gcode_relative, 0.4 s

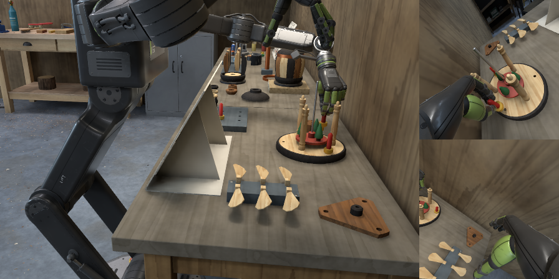R 448 -204 375, 0 0 -100, 100 0 0, 96, tips 15 -12 123, 21 106 124, 4 106 125, -13 107 122, -28 104 102. L 604 202 114, 0 -2 -100, -22 98 -2, 7, tips 15 -36 125, 24 -58 126, 6 -58 125, -10 -40 63, -21 -40 56. Base. Camera 362 -1007 464, -11 93 -36, 99 12 1

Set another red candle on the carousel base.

T2 G91 G1 X-0.6 Y0.3 Z-10.3 A0.0 B0.0 C0.0 S0.0
